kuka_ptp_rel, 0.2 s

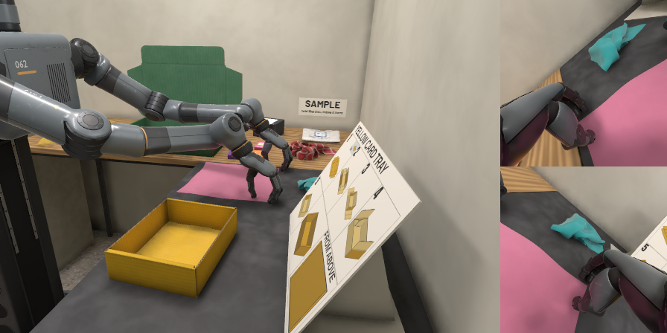R joints 61 0 -58 47 20 -64 65, 699 83 17, -2 0 -100, 100 -5 -2, 36, tips 17 21 123, 26 73 125, 6 73 124, -15 74 121. L joints 35 37 -24 71 37 -58 16, 712 326 16, -2 -1 -100, -100 5 2, 36, tips 17 -20 123, 26 -73 124, 6 -73 124, -15 -73 121. Torso joints 633. Base. Camera 803 -809 444, -15 92 -35, 99 16 1

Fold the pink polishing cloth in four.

R: PTP_REL {A1 -0.03, A2 0.03, A3 0.00, A4 0.10, A5 -0.03, A6 -0.06, A7 0.02}
R: GRIP(29.4)
R: SET_thumb({thumb_x -0.1, thumb_y 4.1, thumb_z -0.3})
R: SET_index({index_x -0.4, index_y -5.5, index_z 0.1})
R: SET_middle({middle_x 0.0, middle_y -4.0, middle_z 0.0})
R: SET_ring({ring_x 0.3, ring_y -3.0, ring_z 0.0})
L: PTP_REL {A1 -0.04, A2 0.03, A3 0.02, A4 0.08, A5 0.00, A6 -0.02, A7 0.02}
L: GRIP(31.3)
L: SET_thumb({thumb_x 0.0, thumb_y -4.5, thumb_z -0.2})
L: SET_index({index_x 0.1, index_y 3.4, index_z -0.1})
L: SET_middle({middle_x 0.0, middle_y 3.7, middle_z -0.1})
L: SET_ring({ring_x 1.0, ring_y 5.1, ring_z 0.0})
